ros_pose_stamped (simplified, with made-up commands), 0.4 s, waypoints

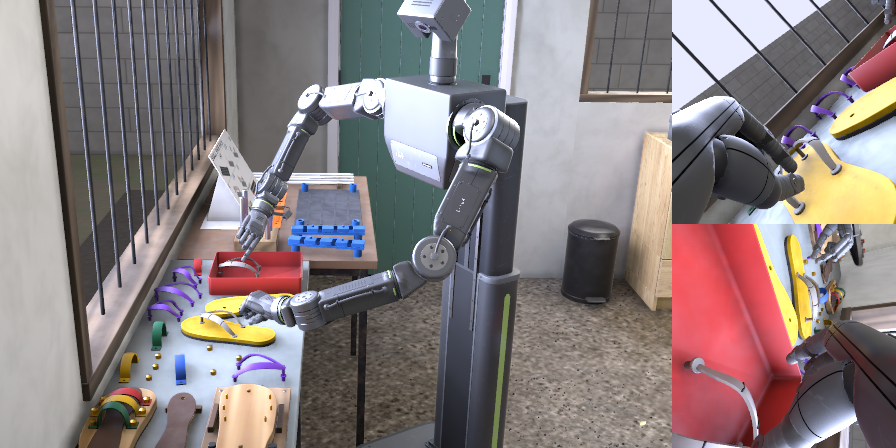R 420 -369 82, 49 -19 -85, 42 91 3, 56, tips 12 -8 104, 13 86 105, 5 36 62, -8 34 55, -18 33 50. L 556 -31 58, 26 -56 -79, -31 72 -62, 0, tips 12 -32 104, 13 -47 105, 5 -37 62, -8 -34 55, -18 -33 50. Base. Camera 1231 1521 894, -47 -81 -34, -87 50 1
right_pose: {position: {x: 0.4201, y: -0.3686, z: 0.0819}, orientation: {x: 0.210, y: 0.939, z: -0.042, w: 0.269}}
right_gripper: {position: 0.0564}
right_thumb: {thumb_x: 0.0123, thumb_y: -0.0078, thumb_z: 0.1041}
right_index: {index_x: 0.0130, index_y: 0.0860, index_z: 0.1048}
right_middle: {middle_x: 0.0050, middle_y: 0.0363, middle_z: 0.0625}
right_ring: {ring_x: -0.0084, ring_y: 0.0337, ring_z: 0.0553}
right_little: {little_x: -0.0182, little_y: 0.0328, little_z: 0.0498}
left_pose: {position: {x: 0.5563, y: -0.0312, z: 0.0584}, orientation: {x: -0.193, y: 0.926, z: -0.318, w: 0.072}}
left_gripper: {position: 0.0000}
left_thumb: {thumb_x: 0.0123, thumb_y: -0.0317, thumb_z: 0.1044}
left_index: {index_x: 0.0134, index_y: -0.0472, index_z: 0.1054}
left_middle: {middle_x: 0.0054, middle_y: -0.0366, middle_z: 0.0623}
left_ring: {ring_x: -0.0084, ring_y: -0.0337, ring_z: 0.0553}
left_little: {little_x: -0.0179, little_y: -0.0332, little_z: 0.0502}
base: {forward: 0.0000, left: 0.0000, turn_left: 0.000}

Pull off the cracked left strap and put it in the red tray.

right_pose: {position: {x: 0.4681, y: -0.2169, z: 0.1015}, orientation: {x: 0.429, y: 0.865, z: 0.005, w: 0.262}}
right_gripper: {position: 0.0565}
right_thumb: {thumb_x: 0.0123, thumb_y: -0.0082, thumb_z: 0.1038}
right_index: {index_x: 0.0128, index_y: 0.0863, index_z: 0.1053}
right_middle: {middle_x: 0.0048, middle_y: 0.0363, middle_z: 0.0625}
right_ring: {ring_x: -0.0085, ring_y: 0.0338, ring_z: 0.0553}
right_little: {little_x: -0.0175, little_y: 0.0329, little_z: 0.0490}
left_pose: {position: {x: 0.5565, y: -0.0313, z: 0.0583}, orientation: {x: -0.193, y: 0.926, z: -0.317, w: 0.071}}
left_thumb: {thumb_x: 0.0122, thumb_y: -0.0312, thumb_z: 0.1043}
left_index: {index_x: 0.0134, index_y: -0.0475, index_z: 0.1055}
left_middle: {middle_x: 0.0054, middle_y: -0.0366, middle_z: 0.0624}
left_ring: {ring_x: -0.0085, ring_y: -0.0335, ring_z: 0.0561}
left_little: {little_x: -0.0177, little_y: -0.0332, little_z: 0.0505}
